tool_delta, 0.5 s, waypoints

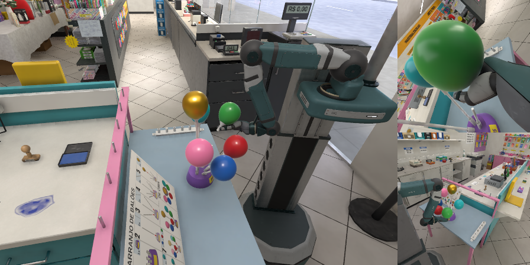R 120 596 831, -92 -2 -39, -37 35 86, 2, tips 15 34 125, 16 58 126, 6 44 69. Base. Camera 673, 2 60 80, 100 -3 0

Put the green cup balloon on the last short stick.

R450512523503495503498t500505499i501496499m500500500 B500500499
